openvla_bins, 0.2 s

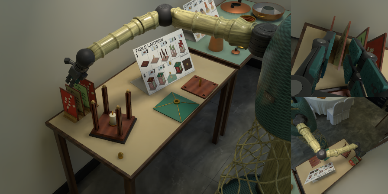R -381 -84 1637, -44 42 79, 61 -51 61, 26. Base. Camera 1222, -1 -78 -63

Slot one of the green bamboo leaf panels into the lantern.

123 129 136 128 128 128 59 128 128 128
